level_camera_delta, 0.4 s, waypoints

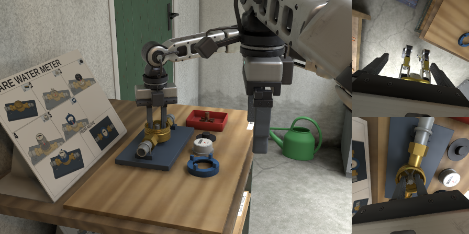R -59 447 1052, 0 100 0, 98 0 18, 25. L 124 254 585, 0 100 0, 10 0 99, 110. Base. Camera 526, 0 37 93, 100 1 0

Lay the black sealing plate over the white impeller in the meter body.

R502478501500499500519 L500500500 B499500500
